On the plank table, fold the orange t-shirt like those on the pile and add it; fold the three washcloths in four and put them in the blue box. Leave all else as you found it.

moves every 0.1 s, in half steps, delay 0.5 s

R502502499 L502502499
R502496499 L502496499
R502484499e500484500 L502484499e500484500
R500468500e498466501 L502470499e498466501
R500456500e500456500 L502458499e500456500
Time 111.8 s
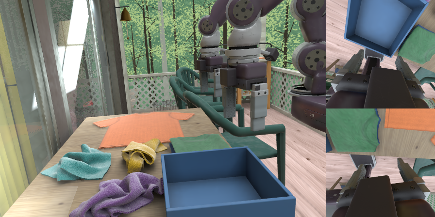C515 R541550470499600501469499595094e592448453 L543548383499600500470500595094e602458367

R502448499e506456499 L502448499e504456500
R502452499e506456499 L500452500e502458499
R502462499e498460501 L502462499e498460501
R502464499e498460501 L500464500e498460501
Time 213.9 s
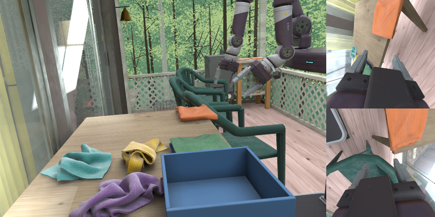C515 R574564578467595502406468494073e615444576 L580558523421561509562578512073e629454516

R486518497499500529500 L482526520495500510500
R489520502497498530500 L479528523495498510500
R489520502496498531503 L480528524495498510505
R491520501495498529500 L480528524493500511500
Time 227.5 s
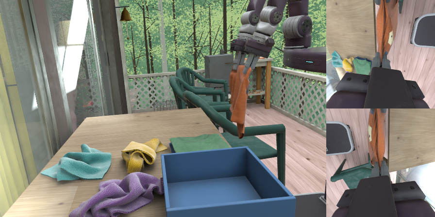C515 R583540540470595488407468481007e638429562 L584539508463592511591538487008e637426490

hold
hold
hold
hold
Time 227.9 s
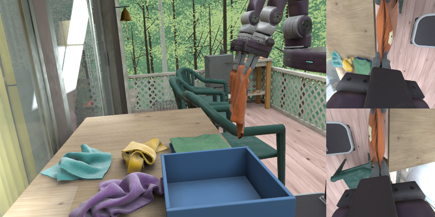C515 R583540540470595488407468481007e638429562 L584539508463592511591538487008e637426490

R500500500501502494500 L501500506503498493500
R499500498504506491500 L500500500501494486500e494502499
R498500497504506488500 L500502493495492484500
R498500497504506488500 L499500487492490484500e497506499
R499500498502506487500 L499498494495490484500e494506499
R502500499503506486500 L501500497498490485500
R499498498504506488500 L501500497498492485500
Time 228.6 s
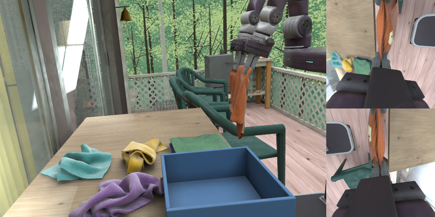C515 R583540540471595488407469481007e638429562 L584539508464593512592537488008e637426490

R498500497504506488500 L501500497497492483500
R498500497504504488500 L501498497498492485500
R501500497504504488500 L502500499496492486500
R502500499504506488500 L502500499496492486500
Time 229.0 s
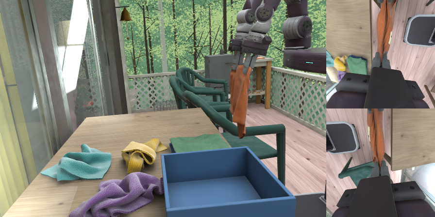C515 R582539539479597492404478485007e636430561 L583539507475597508596526493008e636427490

R499500498503506489500 L501500497496492486500
R499500498504506488500 L501500497495492484500
R499500498504506488500 L501500497496492486500
hold
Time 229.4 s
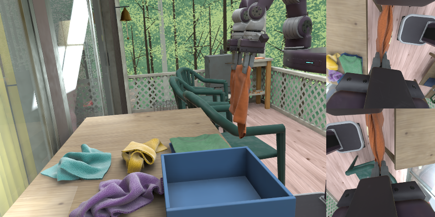C515 R582539539488599496401487488007e633431559 L583538506486599504599514498008e633428491

R502500499
hold
L503500501499500498500
hold
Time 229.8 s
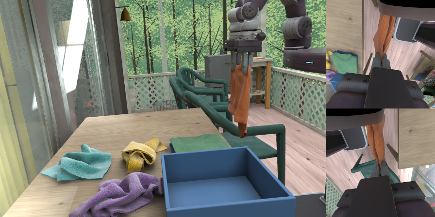C515 R581539538497600499400497492007e629433558 L583538506496600501600503504008e630430492

hold
L502502499
R502502499
hold
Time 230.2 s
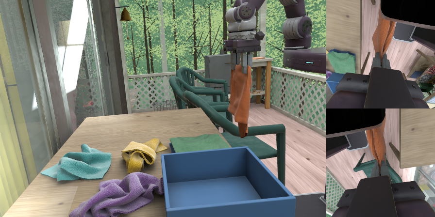C515 R581539538500600500400500494007e628433557 L583538506500600500600500506008e629431492

R500504500 L501504502
hold
hold
hold
hold
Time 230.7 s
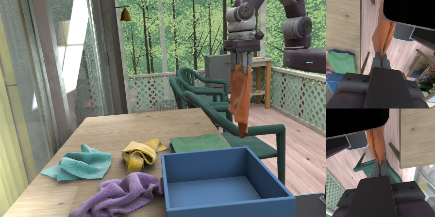C515 R581539538499600500400499494007e628433557 L583538505500600499600500506008e629431492

R503500501 L502500499
R503492501e500492500 L502494499e501492497
R502480499e500480500 L502480499e502478499
R502466499e500466500 L503466501e502464499
R503454501e501458502 L503454501e503456498
R503450501e504454502 L503450501e505454497
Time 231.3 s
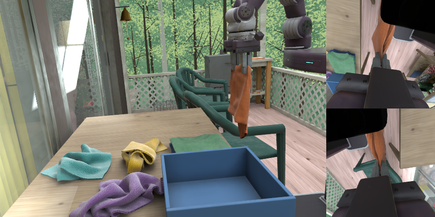C515 R581539538499600500400499494007e628434557 L583538506500600499600500506008e629431492

R502454499e501458502 L502454499e503456498
R502460499e499460498 L500460500e499458498
R501460502e497458499 L500460500e500458500
R501460502e498460501 L501460502e500458500
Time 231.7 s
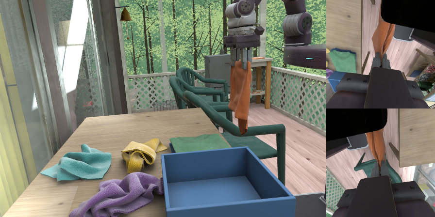C515 R581533538499600500400499494007e628429557 L583533506500600499600500506008e629427492

R503462501e500462500 L503460501e500458500
R502460499e499458498 L502460499e499458498
R502462499e497458499 L502462499e499460498
R502466499e497462499 L502466499e497462499
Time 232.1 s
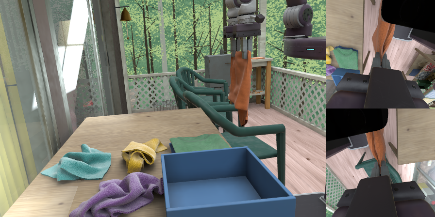C515 R581523538499600500400499494007e629420557 L583522506500600499600500506008e630418492

R503474501e494466499 L503474501e494464501
R503486501e494478499 L503486501e494478501
hold
hold
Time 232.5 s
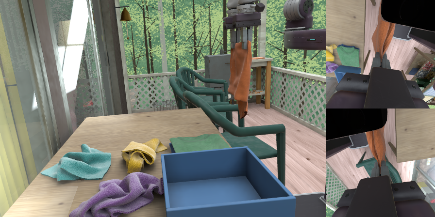C515 R581514538499600500400499494007e629411558 L583513506500600499600500506008e630408492

hold
hold
hold
hold
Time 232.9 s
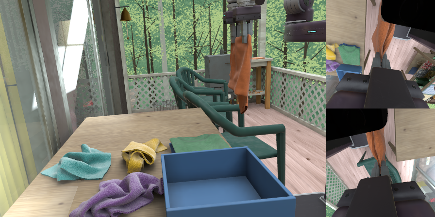C515 R581509538499600500400499494007e628404557 L583508506500600499600500506008e629401492

B503503494
B511510483
R499500498 L499502498 B520518469
L494504494502500499500 B529524455
B536530444
B542535436
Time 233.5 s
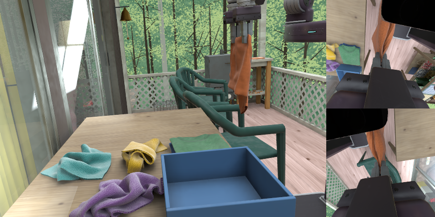C515 R581509538499600500400499494007e628404557 L583508506500600499600500506008e629401492

B546538429
B548538427
B547538428
B544536432
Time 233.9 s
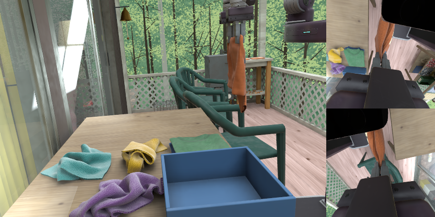C515 R576509540499600500400499502007e623403555 L575508508500600500600500497008e618401490

B540532438
B534528447
B526522459
B517515473
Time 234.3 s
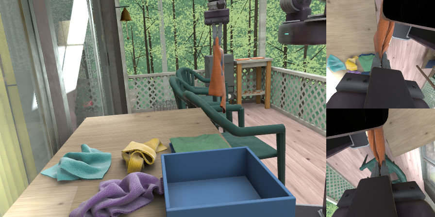C515 R561509546499600500403499523007e611404551 L553508514500600500597500477008e593401488

B508507487
hold
hold
R503502501500502500500
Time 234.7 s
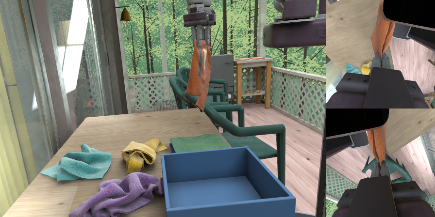C515 R549509554500600500409500541007e600404549 L536509524501600500591499459008e570401491

hold
hold
hold
hold
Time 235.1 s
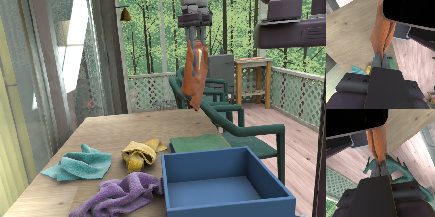C515 R546509557500600500411500545007e597403549 L532508528500600500589499454008e564401493

hold
hold
hold
hold
